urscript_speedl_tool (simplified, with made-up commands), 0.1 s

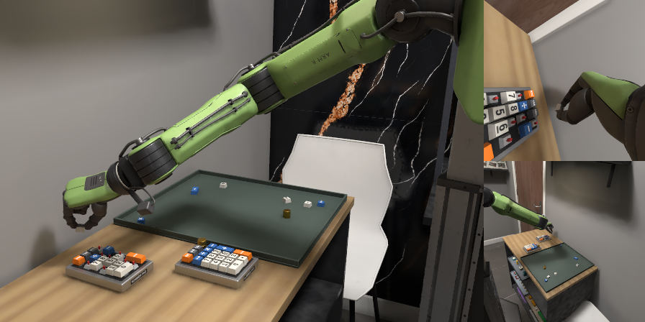R -318 420 890, -31 84 44, -94 -22 -24, 3, tips 16 33 124, 16 59 126, 7 44 68, -10 41 60. Base. Camera 500, 0 31 95, 100 -1 0

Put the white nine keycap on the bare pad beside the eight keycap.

speedl(in_tool([0.043, -0.050, -0.054, 0.45, -0.04, 0.57]), a=5)
rq_move(255)
set_thumb([0.000, 0.000, 0.000])
set_index([0.000, 0.000, 0.000])
set_middle([0.000, 0.000, 0.000])
set_ring([0.000, 0.000, 0.000])
set_base([0.000, 0.000, 0.00])
